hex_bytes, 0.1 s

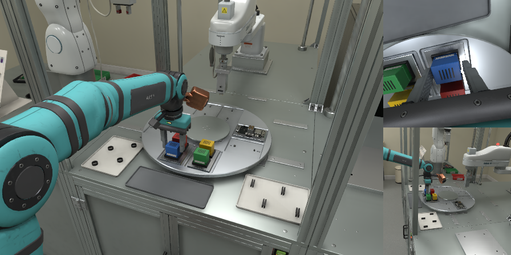R -63 571 775, 0 100 0, -93 0 37, 53. Base. Camera 647, 0 54 84, 100 0 0

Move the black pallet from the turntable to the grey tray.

8077FF7FA80080080078D800800800
